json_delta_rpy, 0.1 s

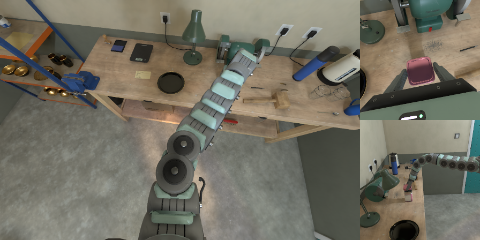R 878 -217 1039, 44 -6 -90, 0 -100 7, 81. Camera 275 9 1683, 36 6 -93, 16 -99 0

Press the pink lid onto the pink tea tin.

{"arm": {"position": {"x": 0.0, "y": 0.1, "z": 0.0}, "grip": 0.62}}
